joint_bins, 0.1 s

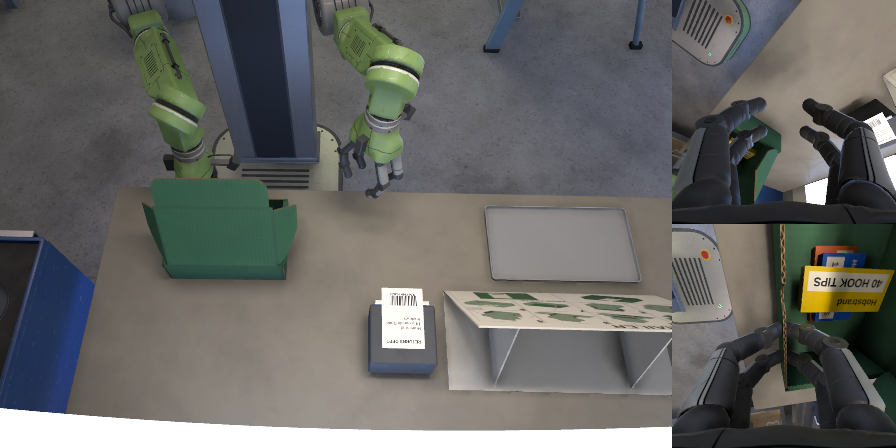R joints -24 -30 72 59 34 -114 60, 448 -54 879, 14 0 -99, 99 0 14, 0, tips 18 -7 145, 18 5 146, -18 5 146, -18 -7 145. L joints 17 -27 74 72 126 152 -32, 453 273 989, 12 -13 -98, 72 70 0, 40, tips 18 28 147, 18 -28 147, -18 -28 146, -18 28 147. Torso joints 770. Base. Camera 1014 228 1898, -45 -1 -89, -2 100 0

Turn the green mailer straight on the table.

128 128 128 128 128 127 128 0 128 128 128 128 128 127 128 128 128 128 127 129 128 128 129 128 128 128 128 81 128 128 128 128 128 128 128 128 128 128 128 128 128 128 128 128
